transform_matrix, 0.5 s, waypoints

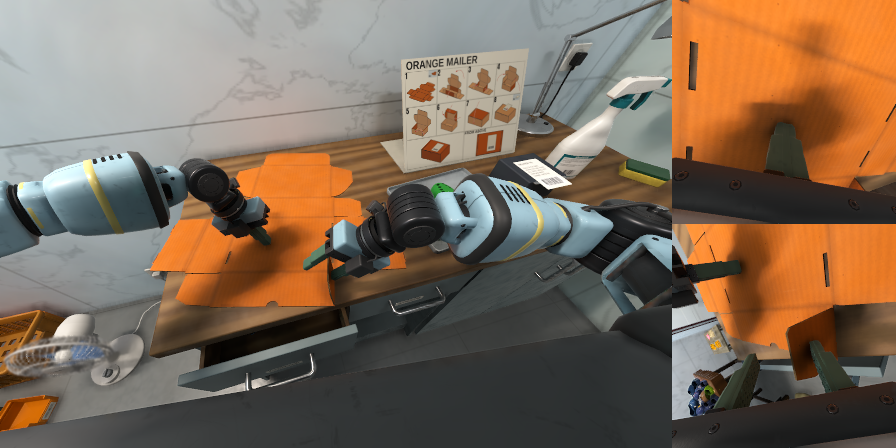R 396 -16 85, 10 65 -75, -7 -75 -66, 60. L 537 122 17, -2 -32 -95, -8 -94 32, 0. Base. Head -8 50. Camera 177 -11 482, 64 -9 -77, -14 -99 0
right matrix: 0.993 -0.074 0.095 0.396 -0.118 -0.748 0.652 -0.016 0.023 -0.659 -0.752 0.085; gripper: 0.060
left matrix: 0.997 -0.080 -0.016 0.537 -0.081 -0.945 -0.317 0.122 0.010 0.318 -0.948 0.017; gripper: 0.000
base: 0.000 0.000 0.000
head: -0.139 0.872

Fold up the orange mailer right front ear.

right matrix: 0.988 -0.088 0.127 0.401 -0.133 -0.902 0.411 0.030 0.078 -0.423 -0.903 0.044
left matrix: 0.997 -0.079 -0.022 0.536 -0.082 -0.944 -0.319 0.121 0.005 0.320 -0.947 0.012
